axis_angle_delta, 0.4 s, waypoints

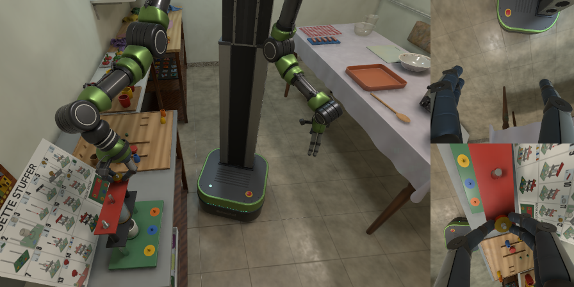R 705 -246 232, 5 -20 -98, 28 -94 20, 21, tips 0 -20 146, 12 18 147, -12 17 147. L 171 391 24, 0 0 -100, -100 0 0, 126, tips 0 75 145, 12 -74 147, -12 -74 147. Base. Camera 1054 168 809, -68 -20 -70, -26 97 -2

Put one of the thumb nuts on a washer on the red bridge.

right position: 0.2 -0.1 0.0; rotation: 0.01 -0.02 -1.00 65.0; gripper: 0.5; thumb: 0.0 0.7 -0.2; index: 0.0 -0.5 -0.2; middle: 0.0 -0.6 -0.2
left position: 0.0 0.0 0.0; rotation: 0.35 -0.94 0.03 0.1
base: 0.0 0.0 0.0
